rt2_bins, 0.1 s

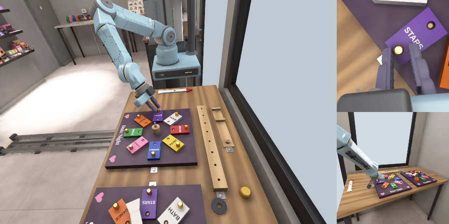R 576 -56 38, 28 53 -80, 87 -49 -2, 20. Base. Camera 1169 35 471, -78 -6 -62, 1 99 -10

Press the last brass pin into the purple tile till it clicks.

0 122 128 132 118 135 108 183 128 128 128
